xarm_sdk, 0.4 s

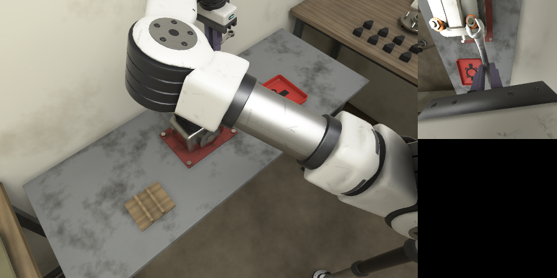R 783 -96 978, 1 -1 -100, 99 16 1, 12. Base. Camera 305 287 1458, 45 -32 -84, -63 -77 -4
arm.set_servo_cartesian([783.1, -96.5, 977.8, 179.5, 0.4, 99.3])
arm.set_gripper_position(96)
base.move(0.0, 0.0, 0.0)

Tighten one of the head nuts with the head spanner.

arm.set_servo_cartesian([778.3, -89.3, 978.5, 179.5, 0.4, 99.2])
arm.set_gripper_position(0)
